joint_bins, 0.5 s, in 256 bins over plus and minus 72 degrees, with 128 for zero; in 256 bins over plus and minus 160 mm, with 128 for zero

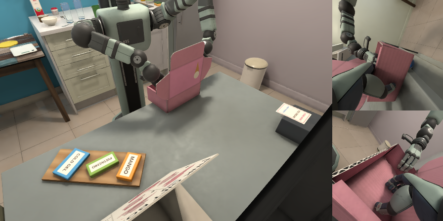R joints 106 14 58 77 26 -36 -108, 519 24 835, 6 2 -100, -18 98 1, 47, tips 13 12 104, 17 72 105, 3 70 105, -10 71 103. L joints 134 25 -6 114 -41 -7 -103, 490 164 853, 41 -15 -90, -12 97 -21, 11, tips 15 -33 102, 18 -56 105, 4 -56 106, -11 -55 102. Torso joints 641. Base. Camera 1153 -326 1379, -68 35 -65, 47 88 -3

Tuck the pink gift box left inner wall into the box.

128 128 128 128 128 128 128 154 128 128 128 128 128 128 128 128 128 128 128 128 127 128 129 123 128 121 136 0 128 125 126 128 129 128 128 129 128 128 129 128 128 128 128 128
